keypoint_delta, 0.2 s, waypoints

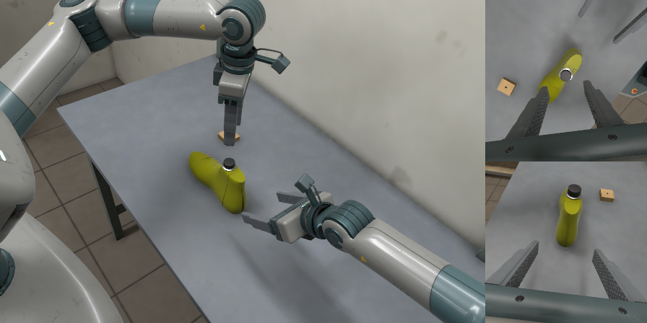R 106 683 502, -45 66 61, 80 -1 60, 94. L 21 554 619, 0 100 0, -18 0 -98, 60. Base. Camera 803, 6 73 68, 100 -8 0

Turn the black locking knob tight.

R502497497501500500500500500 L500501500 B500500500
